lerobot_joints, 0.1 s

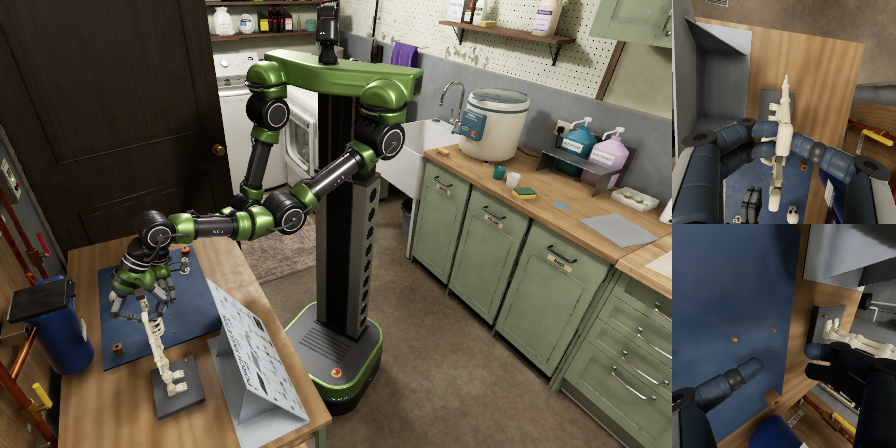R joints 15 15 86 0 -91 -81, 613 -274 97, 38 56 -74, 20 73 66, 39, tips 0 -29 130, 12 28 130, -12 28 131. L joints -22 61 48 -4 -66 170, 804 -34 341, 11 15 -98, 88 -47 3, 8, tips 0 13 129, 12 -12 130, -12 -13 130. Torso joints 675. Base. Camera 1125 692 1069, -71 -43 -55, -52 85 2
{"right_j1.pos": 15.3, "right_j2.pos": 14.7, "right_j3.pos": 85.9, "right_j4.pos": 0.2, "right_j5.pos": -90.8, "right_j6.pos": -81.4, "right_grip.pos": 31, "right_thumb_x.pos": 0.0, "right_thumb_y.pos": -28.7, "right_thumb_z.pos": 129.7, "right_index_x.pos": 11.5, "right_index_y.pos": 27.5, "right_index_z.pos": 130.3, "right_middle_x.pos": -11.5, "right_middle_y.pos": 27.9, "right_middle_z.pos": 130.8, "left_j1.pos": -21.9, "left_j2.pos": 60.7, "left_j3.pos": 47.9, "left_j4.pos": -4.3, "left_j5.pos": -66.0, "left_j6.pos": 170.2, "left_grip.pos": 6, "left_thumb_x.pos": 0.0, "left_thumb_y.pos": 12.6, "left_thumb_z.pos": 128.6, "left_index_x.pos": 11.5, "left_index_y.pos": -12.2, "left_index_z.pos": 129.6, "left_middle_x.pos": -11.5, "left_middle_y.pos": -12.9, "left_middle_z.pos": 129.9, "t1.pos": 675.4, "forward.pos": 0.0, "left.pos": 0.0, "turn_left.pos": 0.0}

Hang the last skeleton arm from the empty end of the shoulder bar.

{"right_j1.pos": 15.3, "right_j2.pos": 14.7, "right_j3.pos": 85.9, "right_j4.pos": 0.2, "right_j5.pos": -90.8, "right_j6.pos": -81.4, "right_grip.pos": 31, "right_thumb_x.pos": 0.0, "right_thumb_y.pos": -28.8, "right_thumb_z.pos": 129.6, "right_index_x.pos": 11.5, "right_index_y.pos": 27.6, "right_index_z.pos": 130.2, "right_middle_x.pos": -11.5, "right_middle_y.pos": 28.5, "right_middle_z.pos": 130.7, "left_j1.pos": -21.5, "left_j2.pos": 60.6, "left_j3.pos": 47.9, "left_j4.pos": -3.3, "left_j5.pos": -65.7, "left_j6.pos": 170.1, "left_grip.pos": 0, "left_thumb_x.pos": 0.0, "left_thumb_y.pos": -0.2, "left_thumb_z.pos": 120.9, "left_index_x.pos": 11.5, "left_index_y.pos": -0.6, "left_index_z.pos": 122.9, "left_middle_x.pos": -11.5, "left_middle_y.pos": -2.8, "left_middle_z.pos": 124.7, "t1.pos": 675.4, "forward.pos": 0.0, "left.pos": 0.0, "turn_left.pos": 0.0}
